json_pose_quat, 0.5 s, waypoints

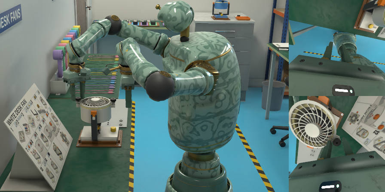R 555 -50 193, 1 0 -100, 86 50 1, 34. L 367 184 242, -1 -1 -100, -18 -98 1, 26. Base. Camera 577 1683 807, -17 -93 -33, -98 17 1
{"right": {"position": [0.555, -0.050, 0.193], "rotation": [0.002, 0.498, 0.867, 0.004], "gripper": 0.034}, "left": {"position": [0.367, 0.184, 0.242], "rotation": [0.003, 0.996, -0.091, -0.004], "gripper": 0.026}, "base": [0.000, 0.000, 0.000]}

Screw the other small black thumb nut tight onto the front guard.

{"right": {"position": [0.556, -0.051, 0.192], "rotation": [0.001, -0.030, 1.000, 0.001]}}
